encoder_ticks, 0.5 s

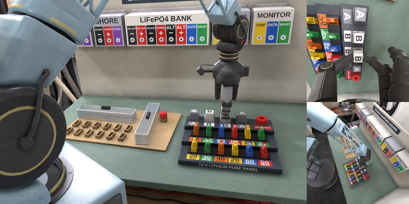R joints -6 40 -4 100 7 37 -34, 754 43 110, 5 3 -100, 85 52 5, 20, tips 0 -22 174, 30 94 176, 0 21 177, -30 94 176. Torso joints 496. Camera -12 -388 527, 63 66 -41, 70 -71 -6
1982,2502,2002,3188,2126,2474,1662,20,0,-22,174,30,94,176,0,21,177,-30,94,176,496

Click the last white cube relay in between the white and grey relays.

1983,2510,2004,3190,2127,2463,1661,6,0,13,156,30,94,176,0,-31,143,-30,94,176,496
